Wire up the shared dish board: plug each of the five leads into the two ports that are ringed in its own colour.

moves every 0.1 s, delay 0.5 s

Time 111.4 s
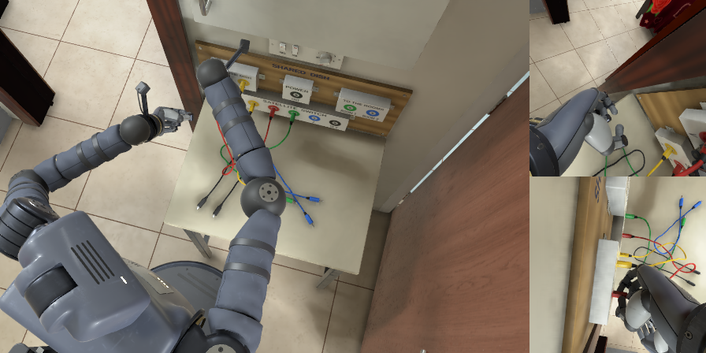C572 R462791420458564564559573466000t511541604i518560608m507545563r490543556l478542551e494742323 L441813405584548526554434448011t517471607i517435608m507457574r490460566l479461559e346793345

R501499501t507499501i501496497m500498508r500499504l501497504
R501499501t505489503i499506500m500500507r500498508l501498507
Rt506488503i499507500m500500506r500499506l500499503
Rt504489502i499506500m500500502l500500502
Rt502497500i500504500m500500503r500500504l500500502
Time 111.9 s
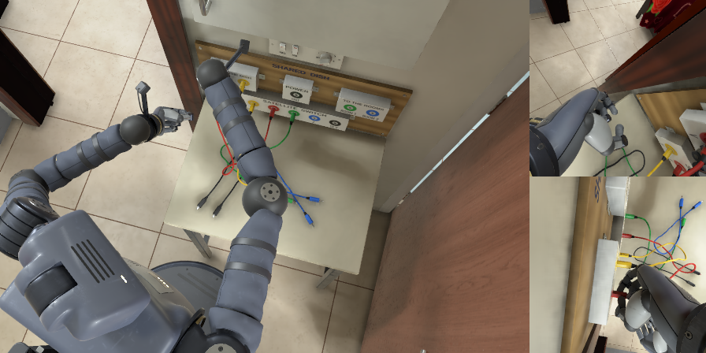C572 R462791419458564564559573466000t511540604i518559608m507544564r490542557l478542552e494742323 L441813405584548526554434448011t517471607i517435608m507457574r490460566l479461559e346793345

Rt500501499i500503500m499500503r500500505
Rm499500504r500500505 L500500500
hold
R502501500i500501500m500501504r499501502
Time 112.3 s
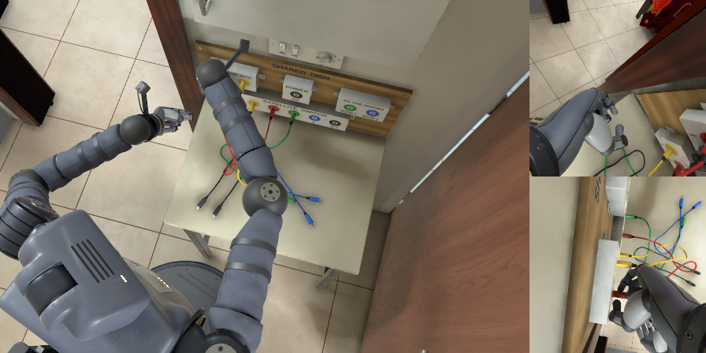C572 R462790420458564564559573466011t518528607i518565608m507543571r490540563l478540557e494741323 L441813405584548526554434448011t517471607i517435608m507457574r490460566l479461559e346793345

L499500500
R502500497i499500500 L501500498500501501500
R501496489i500499500r500501500e517496496 L507501493501503502500
R501492478m500501500e530492492 L513502487503505503500e505501502
